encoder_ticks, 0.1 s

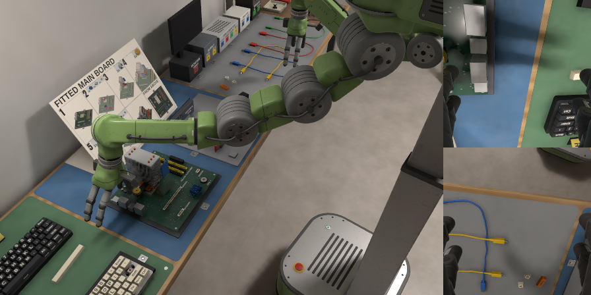R joints 6 -19 79 56 113 156 -3, 479 -235 160, 0 0 -100, -34 94 0, 126, tips 18 -74 147, 18 74 147, -18 74 147, -18 -74 147. L joints 41 44 9 41 144 99 34, 538 630 67, 8 20 -98, -28 95 17, 126, tips 19 74 146, 18 -70 148, -18 -74 146, -18 73 147. Torso joints 742. Base. Camera -148 957 930, 46 -56 -69, -78 -63 -2
2111,1833,2949,2680,3331,3825,2016,126,18,-74,147,18,74,147,-18,74,147,-18,-74,147,2515,2549,2150,2513,3682,3178,2437,126,19,74,146,18,-70,148,-18,-74,146,-18,73,147,742,0,0,2048

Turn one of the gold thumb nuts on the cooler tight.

2113,1821,2958,2686,3329,3827,2012,126,18,-74,147,18,74,147,-18,74,147,-18,-74,147,2545,2513,2177,2547,3678,3200,2406,126,19,74,146,18,-76,146,-18,-74,146,-18,73,147,742,1,0,2048
